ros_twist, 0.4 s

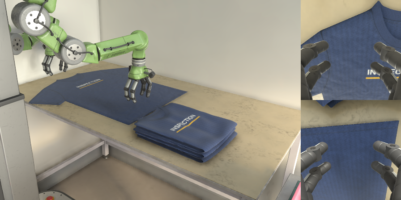R 394 -289 89, 0 1 -100, -100 6 0, 69, tips 18 -43 147, 18 42 146, -18 42 146, -18 -43 147. L 392 291 92, 0 0 -100, 100 -5 0, 70, tips 18 43 147, 18 -43 147, -18 -43 147, -18 43 147. Base. Camera -619 -1100 631, 74 54 -40, 60 -80 2

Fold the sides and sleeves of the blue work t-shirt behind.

right_twist: {linear: {x: -0.006, y: -0.015, z: -0.015}, angular: {x: -0.01, y: 0.01, z: 0.13}}
right_gripper: {position: 0.070}
right_thumb: {thumb_x: 0.000, thumb_y: 0.000, thumb_z: 0.000}
right_index: {index_x: 0.000, index_y: 0.000, index_z: 0.000}
right_middle: {middle_x: 0.000, middle_y: 0.000, middle_z: 0.000}
right_ring: {ring_x: 0.000, ring_y: 0.000, ring_z: 0.000}
left_twist: {linear: {x: -0.004, y: 0.014, z: -0.022}, angular: {x: 0.01, y: 0.01, z: 0.11}}
left_gripper: {position: 0.070}
left_thumb: {thumb_x: 0.000, thumb_y: 0.000, thumb_z: 0.000}
left_index: {index_x: 0.000, index_y: 0.000, index_z: 0.000}
left_middle: {middle_x: 0.000, middle_y: 0.000, middle_z: 0.000}
left_ring: {ring_x: 0.000, ring_y: 0.000, ring_z: 0.000}
cmd_vel: {linear: {x: 0.000, y: 0.000}, angular: {z: 0.000}}
